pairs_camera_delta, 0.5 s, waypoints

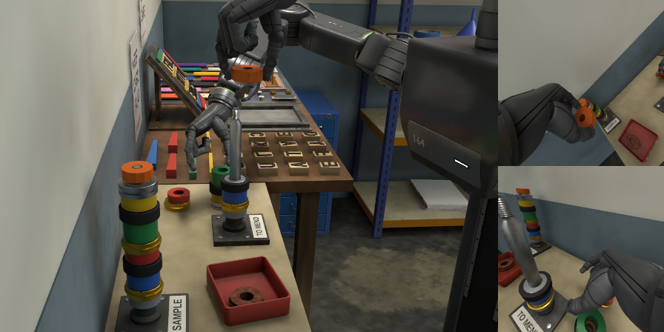R -70 -5 1000, 19 96 -19, -93 12 -34, 37, tips 14 5 105, 13 73 106, 6 36 57, -8 34 50, -18 34 45. L -3 -114 657, -3 92 39, 100 3 1, 20, tips 13 -16 105, 12 -60 105, 5 -37 53, -8 -36 47, -18 -35 42. Base. Camera 1346, 3 -92 -39

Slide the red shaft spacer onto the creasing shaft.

R: position x=-70 y=+31 z=+57 rotation rx=+0.0 ry=+0.5 rz=+0.1 grip=+1 thumb thumb_x=-1 thumb_y=+0 thumb_z=+0 index index_x=+0 index_y=+1 index_z=+0 middle middle_x=+0 middle_y=+0 middle_z=+5 ring ring_x=+0 ring_y=-1 ring_z=+4 little little_x=+1 little_y=-1 little_z=+4 | L: position x=-1 y=+0 z=+0 rotation rx=+0.0 ry=+0.0 rz=-0.1 grip=-15 thumb thumb_x=+2 thumb_y=-22 thumb_z=-5 index index_x=+3 index_y=+21 index_z=-7 middle middle_x=+0 middle_y=+0 middle_z=+0 ring ring_x=+0 ring_y=+1 ring_z=+1 little little_x=+1 little_y=+1 little_z=+1 | base forward=+0 left=+0 turn_left=+0.0
